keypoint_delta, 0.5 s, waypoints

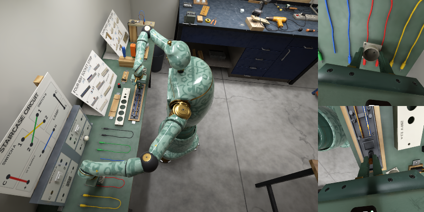R -103 1027 870, 0 100 1, -100 0 8, 11. L -287 1026 177, 0 100 0, -17 0 -99, 41. Base. Camera 1085, 5 83 56, 100 -6 0

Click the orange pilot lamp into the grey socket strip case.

R500516501489501500511501498 L500500500502500510498500490 B500500500
